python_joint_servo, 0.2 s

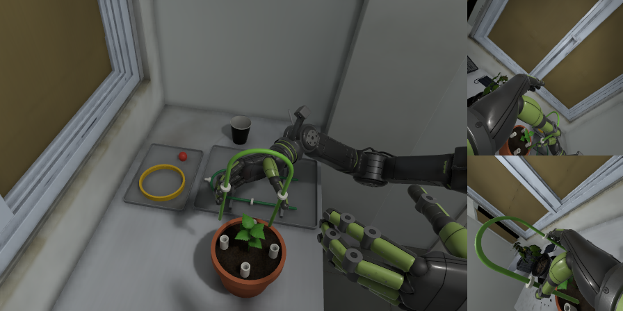R joints 24 43 2 103 91 -48 51, 549 -247 267, 24 97 -8, 97 -23 3, 96, tips 1 -17 118, 24 112 120, 3 110 121, -15 112 116, -28 116 94. L joints 89 29 -49 118 44 -66 133, 472 -41 496, 25 -96 -10, -97 -25 -5, 96, tips 15 12 123, 21 -106 124, 4 -106 125, -13 -107 122, -28 -104 102. Torso joints 294. Base. Camera 671 154 781, -14 -71 -69, -99 15 4
right.servo_j([0.425, 0.743, 0.043, 1.802, 1.582, -0.830, 0.897])
right.gripper.move(0.096)
right.move_thumb(0.001, -0.017, 0.118)
right.move_index(0.024, 0.112, 0.120)
right.move_middle(0.003, 0.110, 0.121)
right.move_ring(-0.015, 0.112, 0.116)
right.move_little(-0.028, 0.116, 0.094)
left.servo_j([1.560, 0.502, -0.856, 2.058, 0.766, -1.152, 2.319])
left.gripper.move(0.096)
left.move_thumb(0.015, 0.012, 0.123)
left.move_index(0.021, -0.106, 0.124)
left.move_middle(0.004, -0.106, 0.125)
left.move_ring(-0.013, -0.107, 0.122)
left.move_little(-0.028, -0.104, 0.102)
torso.move(0.294)
base.move(0.000, 0.000, 0.000)

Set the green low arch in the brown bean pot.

right.servo_j([0.404, 0.725, 0.008, 1.868, 1.438, -0.752, 1.101])
right.move_thumb(0.000, 0.003, 0.123)
right.move_index(0.024, 0.106, 0.122)
right.move_middle(0.003, 0.103, 0.122)
right.move_ring(-0.016, 0.106, 0.119)
right.move_little(-0.028, 0.117, 0.093)
left.servo_j([1.559, 0.502, -0.857, 2.059, 0.765, -1.152, 2.319])
